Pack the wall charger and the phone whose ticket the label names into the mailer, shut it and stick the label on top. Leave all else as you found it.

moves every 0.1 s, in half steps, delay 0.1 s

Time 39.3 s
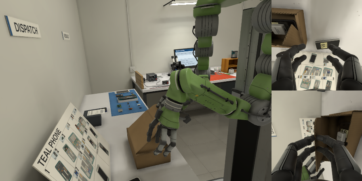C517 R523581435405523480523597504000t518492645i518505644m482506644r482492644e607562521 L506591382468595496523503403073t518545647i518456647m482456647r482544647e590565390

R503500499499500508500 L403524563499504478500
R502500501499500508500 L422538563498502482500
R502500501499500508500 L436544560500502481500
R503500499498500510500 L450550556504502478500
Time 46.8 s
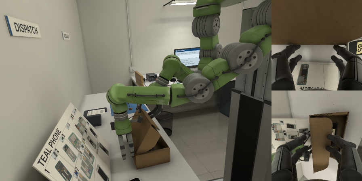C517 R504583432450586489584551518055t518465647i518536647m482534647r482465646e589559482 L480612407505600500520500402091t518553646i518447646m482447647r482552647e554545399

R502512501501500496500t500505500i500495500m500495500
R511508504t500505500i500501500m500501500r500505500
R514508503t500505500i500502500m500503500r500505500 Li500500501
R512508502t500505498i500491498m500492498r500508498
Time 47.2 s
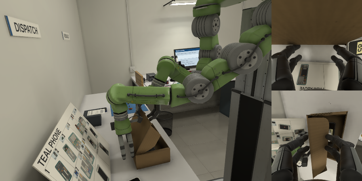C517 R504585432454588490586547519046t518471647i518532647m482532647r482471647e589560483 L480612407505600501520500402091t518553646i518447646m482447647r482552647e554545399

R512510502i500489498m500489498
R512512502499500502500t500505499i500488498m500488498r500508498
R514516503500500506500i500493499m500494500
R514518503499500508500m500496500
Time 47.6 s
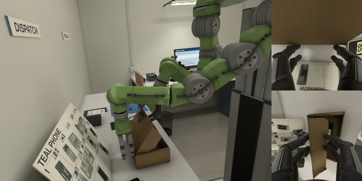C517 R506588432453588490586548519036t518474646i518526646m482526645r482475645e592561485 L480612407505600501520500402091t518553646i518447647m482447647r482552647e554545399

R514520503499500508500i500497500 Li500500499
R512522502498500506500
R512524502498500506500
R512522502497500508500r500503500
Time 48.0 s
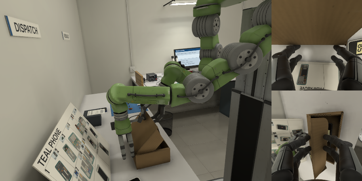C517 R508591433449585489583553518033t518476646i518525646m482525646r482476645e596562488 L480612407505600500520500402091t518553646i518447647m482447647r482552647e554545399

R512520502499500508500
R512522502499500508500
R512522502499500508500i500497499
R512524502498500506500
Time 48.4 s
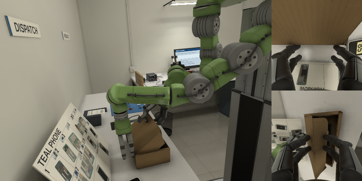C517 R510595433444582488580557518034t518476646i518525646m482525646r482476645e601563492 L480612407505600500520499402091t518553646i518447646m482447647r482552647e554545399

R512522502498500506500i500498500r500502500
R508514501t500500499i500499500m500498499r500501500
hold
hold
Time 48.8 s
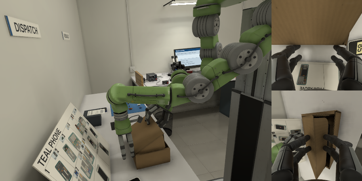C517 R512598434441580487578560517035t518475645i518526646m482526646r482476646e603564495 L480612407505600500520499402091t518553646i518447646m482447647r482552647e554545399

Rt500502500i500497499m500496499r500504499
R501504498
R501512498501500498500
R503522499501500496500
R504524499503500492500i500496499r500503500
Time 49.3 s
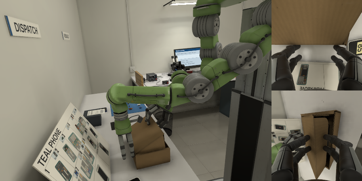C517 R512599434442580487578560517035t518475645i518526646m482526645r482476645e603564495 L480612407505600500520499402090t518553646i518447646m482447647r482552647e554545399

R506520500503500486500i500497500m500497500r500502501
R508512501506500479500t500501500i500499500m500499500r500501500
R513506500507500475500t500499500i500501500m500501500r500499500 L501496498t500497500i500504500m500502500r500498500
R515508501505500474500t500498500i500501500 L498482493t500494500i500506500m500508500r500493500
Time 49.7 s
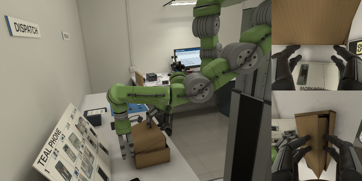C517 R514603434451586490584551519035t518475646i518527646m482527646r482475645e600564492 L480612407505600500520499402090t518553646i518447646m482447647r482552647e554545399

R515512501504500478500t500498500i500502500m500502500r500499500 L495464483t500492500i500508500m500512500r500489500
R516514504505500481500t500498500i500503500m500503500 L501446468500498500500t500490500i500511500m500512500r500489500
R516516502504500484500t500494500i500506500m500506500r500496500 L512438455t500492500i500512500m500512500r500489500
R515520501503500486500t500491500i500507500m500507500r500494500 L535442438t500494500i500512500m500512500r500488500
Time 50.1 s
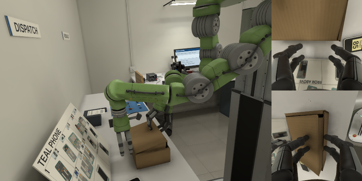C517 R517605435464593492591537520041t518472646i518529646m482528646r482470646e597563489 L480605403505600501521500402071t518543647i518457646m482459647r482542647e555545396

R510520502502500488500i500506500r500494500 L556452422t500495500i500512500m500511500r500488500
R506518500503500492500t500496501m500504501r500495501 L565462419t500491500i500506500m500505500r500495500
R503518499502500494500r500496501 L561466426t500489500i500505500m500504500r500495500
R502518501502500494500 L548474443t500498500i500503500m500504499r500495499
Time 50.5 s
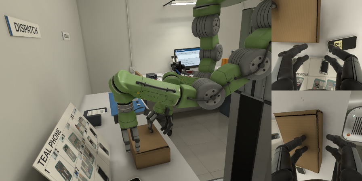C517 R519609435470595494593531520055t518463646i518535646m482535646r482463646e596563488 L490595388504600501521500402050t518535647i518468646m482469647r482531647e564551390

R499514502502500494500t500501500 L534482459t500493498i500516497m500516496r500484496
L518490479t500499500i500501500m500501500r500498500
Rr500499501 L506496494t500489498i500511497m500510497r500489497
Lt500499501i500495502m500493502r500507502
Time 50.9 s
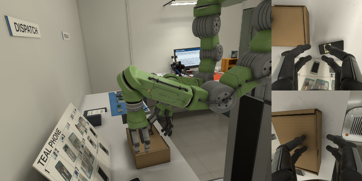C517 R519611435472596494594528520055t518464647i518535646m482536647r482462646e595563487 L496592381504600501521500402037t518529646i518476646m482478645r482522646e567551387

Rr500500502 Li500496501r500506501
hold
hold
R502510501
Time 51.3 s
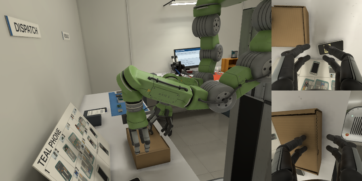C517 R519610435472596494594529521055t518464647i518535646m482536647r482463646e595563487 L496592381505600501521500402039t518527647i518473646m482472647r482527647e567551387

L500500500
Rr500500502
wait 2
R501492503
R500472506
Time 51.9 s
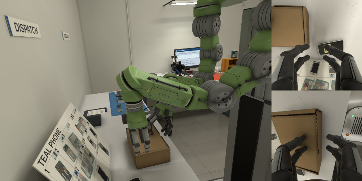C517 R519610435472596494594529520055t518464647i518535646m482536647r482463648e595563487 L496592381505600501521500402039t518527647i518472646m482472647r482528647e566551387

R495450526r500501500
R492436546r500501499
R491436565
R490440569r500500499
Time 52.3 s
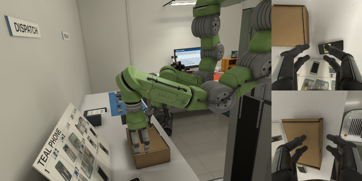C517 R517599443473596494594528521055t518464647i518535646m482536647r482464647e596560488 L496592381505600501521500402039t518527647i518472646m482472647r482528647e567551387

R492452559 L501498503
R492466540
R497482520
R499494508
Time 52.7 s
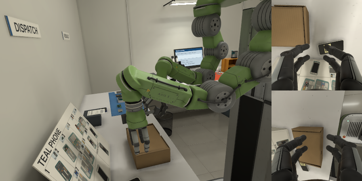C517 R516592452473596494594528521055t518464647i518535646m482536647r482464647e597558489 L496592382505600501521500402039t518527647i518472646m482472647r482528647e566551388

hold
hold
hold
B503494500
B508482501
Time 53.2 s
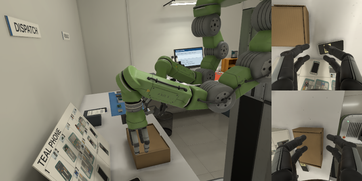C517 R516592452473596495594527521055t518464647i518535646m482536647r482464647e596558489 L496592382505600501521500402039t518527647i518472646m482472647r482528647e566551388

R499500502 B515468502
B520457503
B524448504
B527443504
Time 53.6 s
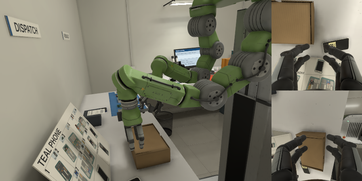C517 R507592463473596495594528521055t518464647i518535646m482536647r482464647e586558503 L488592392505600501521500402039t518527647i518472646m482472647r482528647e556551402

B528441504
L506498496 B527443504
B524449504
B520458503
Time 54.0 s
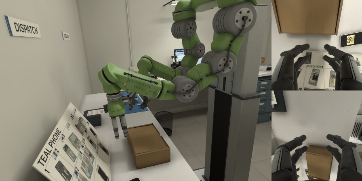C517 R491592484473596494594527522055t518464647i518535646m482536647r482464647e570558524 L472592413505600500523499403039t518527647i518472646m482472647r482528647e542551422

B515468502
B509481501
hold
hold
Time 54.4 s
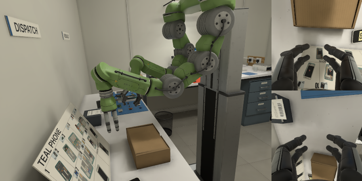C517 R483592494474596494594527523055t518464647i518535646m482536647r482464647e564558532 L465592423505600500523499403039t518527647i518472646m482472647r482528647e536551430

hold
hold
hold
L495500507500500500500
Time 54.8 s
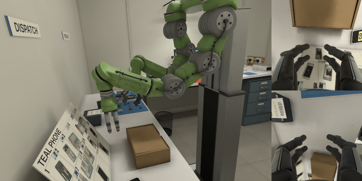C517 R484592492473596494593528523055t518464647i518535646m482536647r482464647e564558531 L466592421505600501523500403039t518527647i518472646m482472647r482528647e536551429

hold
L502498501
hold
hold
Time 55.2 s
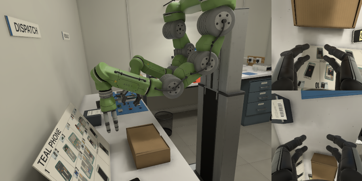C517 R483592493473596494593527523055t518464647i518535646m482536647r482464647e564558531 L465592422505600501523500403039t518527647i518472646m482472647r482528647e536551429

R490494505501500498500 L501500520500510506500t500498500i500501500m500502500r500498500
R474490514501500496500 L497502544497522514500t500495500i500505500m500505500r500495500
R455482524501500492500 L492504574494536521500m500505500
R444476531502500490500 L491506595492546529500t500495500i500505500m500505500r500495500
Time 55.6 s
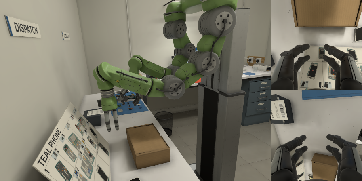C517 R480591494475597495594525523055t518464647i518535646m482536647r482464647e559557529 L464592427499600500513500401034t518524647i518475646m482475647r482525647e540554433

R434464536502502488500 L489506607488554532500t500499500i500501500m500501500r500499500
R431452539503502486500 L490508611483558534500t500494498i500509497m500510497r500491497
R430442541503502486500 L489508613479560535500t500498500i500502500m500502500r500498500
R433436539504500489500 L489508617477560534500t500495499i500508498m500508498r500492498
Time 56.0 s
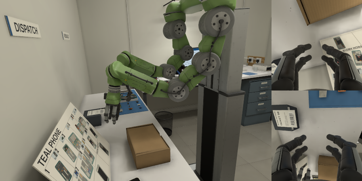C517 R466583502485599496596516522055t518464647i518535646m482536647r482464647e542549525 L461594449475597494476488404023t518519646i518481645m482481646r482519645e549561442

R435432538504500489500 L489508619473556533500t500489496i500516494m500516494r500484494
R436430536504502489500e420414497 L488510621469554533500t500502501i500498501m500498501r500502501e522512521
R437430534504502489500e423400500 L489510619464554534500t500505502e518508521
R437432533504500489500e423400502 L488510617462552533500e521508537
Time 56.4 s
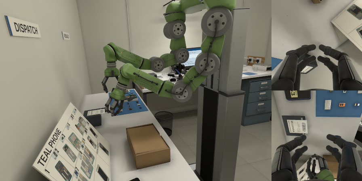C517 R453570510494600498597507522055t518464647i518535646m482536647r482464647e526531524 L457596473451587490447462425012t518515645i518488644m482488644r482512644e556564449

R430440530503500486500e415404501 L489510613459550532500e513504541
R426454522503502486500e406416500 L488510610455546531500e506498543
R428480510504502489500 L487508606456542529500
R438508501503502491500 L488510598459536526500
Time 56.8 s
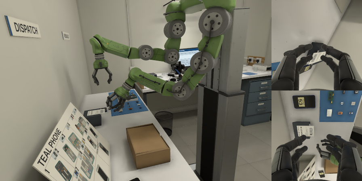C517 R438558515504600501598496521055t518464647i518535646m482536647r482464647e508514524 L454597496430571486438432461024t518520647i518480646m482481647r482520646e557563458

R455522494502500494500 L494506576465528521500
R473522492501500496500 L496504552476520515500
R490514492 L499500525487510508500
hold
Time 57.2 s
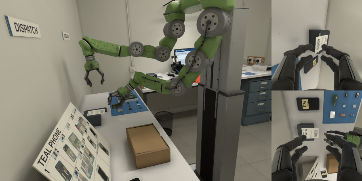C517 R429562515509600502597490521055t518464647i518535646m482536647r482464647e499512523 L451599511420558486443419489024t518520647i518480646m482480647r482520646e556561465

hold
hold
L501498498
hold
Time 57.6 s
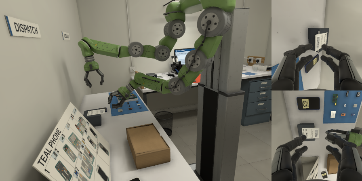C517 R429562514509600502597491521055t518464647i518535646m482536647r482464647e499513523 L452599511419557485443418490024t518520647i518480646m482480647r482520646e556561465

L495508496499500508500
L486528493497498520500
L478544490495498530500t500498500i500501500m500501500r500499500
L474548490493498536500t500496499i500505499m500506499r500495499
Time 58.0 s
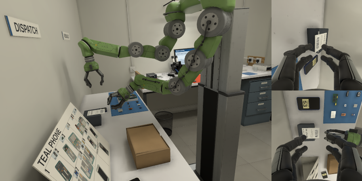C517 R429563515509600502597491521055t518464647i518535646m482536647r482464647e499513523 L449602510415550484451413490024t518520647i518480646m482480647r482520646e555561466

L471540492494500530500t500497500i500502500m500502500r500498500
L469524493498502518500t500498500i500502500m500502500r500498500
L467508492t500497499i500504499m500504499r500496499
L467502490t500499500i500501500m500501500r500499500
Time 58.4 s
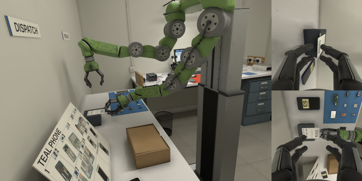C517 R429563515509600502597491521055t518464647i518535646m482536647r482464647e499513523 L442609509408534482466406493018t518517647i518483646m482483646r482517646e550556470

L475498493t500497499i500504499m500505499r500496499
Lt500501501i500499501m500499501r500501501
hold
L503496499
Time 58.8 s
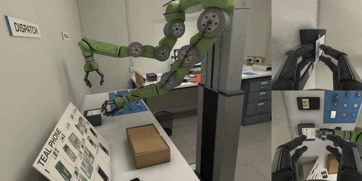C517 R429563514509600502597491521055t518464647i518535646m482536647r482464647e499513523 L438609508408534483466406493015t518516647i518485646m482486646r482515646e546554471

Lt500495500i500504500m500505500r500496500
Lr500495500
Lt500494500i500505500r500495500
Lt500495500i500505500m500505500r500495500
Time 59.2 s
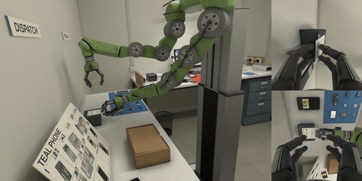C517 R429563515509600502597491521055t518464647i518535646m482536647r482464647e499513523 L438609508408534483466406493007t518511647i518488646m482490647r482512647e546554471

Lt500495500i500504500m500505500r500495500
Lt500495500i500505500m500505500r500495500
Lt500500499i500505500m500504500r500495500
Lt500498499i500501500m500503499r500498499
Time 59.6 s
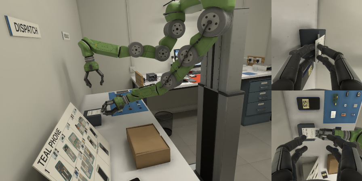C517 R429562515509600502597491521055t518464647i518535646m482536647r482464647e499513523 L438609508408534483467406493000t518508647i518492647m482493647r482508647e546554471

Lt500495498i500504498m500506497r500495497
hold
hold
L511490500
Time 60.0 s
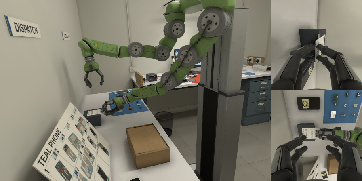C517 R429563515509600502597491521055t518464647i518535646m482536647r482464647e499513523 L438609508408534483467406493000t518507647i518493646m482493647r482507646e546554471

L519480500
L529474502m500506497
L533464503
L537450505
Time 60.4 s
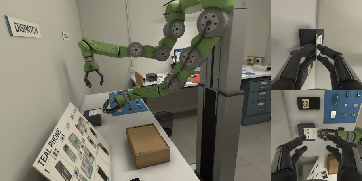C517 R429563515509600502597491521055t518464647i518535646m482536647r482464647e500513523 L442604509408535483466406493000t518506647i518492646m482494647r482507646e552559468

L540440506
L543436505
R504500495t500503500i500498501m500497500r500503500 L542438502
R516502480t500505500i500496501m500495500r500505500 L537456486
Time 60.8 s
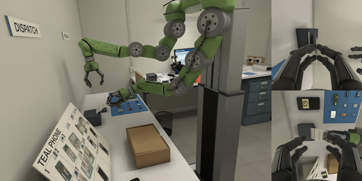C517 R429563514509600502597491521054t518465647i518535646m482535647r482464647e499513523 L450592510408535483466406493000t518506647i518492646m482494647r482507646e559563463

R529506460t500505500i500495500m500495500r500505500 L536474466
R546512432t500505500i500495500m500495500r500505500 L543482441i500505498m500505498r500496499
R560518409t500505500i500495500m500495500r500505500 L553478424
R572522394t500505500i500495500m500495500r500505500 L563478408499498502500
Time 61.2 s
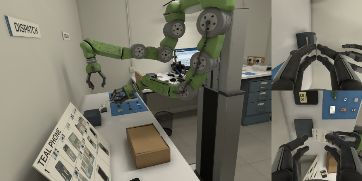C517 R437565502508600502597491521042t518471647i518529647m482529647r482470647e506518518 L458588500408535483466406493000t518506647i518493646m482494647r482507646e568568453

R576522389t500505500i500495500m500495500r500505500e548524460 L570478400e538516454
R576524389t500505500i500495500m500495500r500505500e544520461 L571482398e576518415
R574526390t500505500i500495500m500495500r500505500e540524461 L572486396e581510412
R573530392t500505500i500495500m500495500r500505500e536530460 L573492397
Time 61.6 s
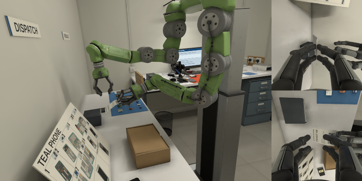C517 R452570480508600503597492521030t518477647i518524647m482524647r482476647e516523509 L473584480408535483466406493000t518506647i518493646m482494647r482507646e584571436

R575530393t500505500i500495500m500495500r500505500 L573494399
R577534394t500505500i500495500m500495500r500505500 L575502399
R575536393t500505500i500495500m500495500r500505500 L575506399
R574540395t500505500i500495500m500495500r500505500 L574510401499496502500
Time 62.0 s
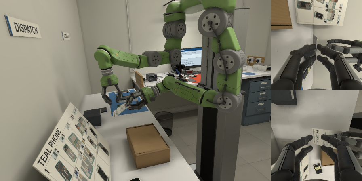C517 R467578458508600503597492521018t518484647i518518647m482518647r482482647e523529501 L488584459408534483466406493000t518506647i518493646m482494647r482507646e602568418

R573540397t500505500i500495500m500495500r500506500 L573516403
R573542399t500505500i500495500m500495500r500506500 L573522403
R572546401i500495500m500495500r500505500 L573524405
R570546406t500505498i500491497m500491497r500509497 L567526414
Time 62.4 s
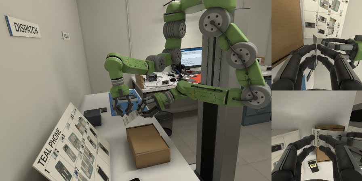C517 R482587436508600503597491521007t518490647i518512647m482512647r482488647e528535491 L503588439408534482467406493000t518506647i518493646m482494647r482507646e624557408

R563542414t500501500i500498500m500498500r500502500 L559528424
R549534435 L544522442498498499500
R533524457t500498501 L531516460
R516512480 L516506480499498502500
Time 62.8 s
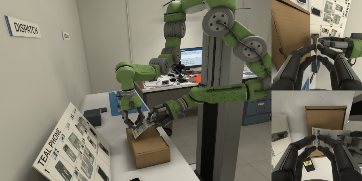C517 R493594422508600503597491521003t518491646i518510647m482510647r482490647e531538484 L513592426408535481466406493000t518506647i518493646m482494647r482507646e641549420

R505502493
L499500502
hold
hold
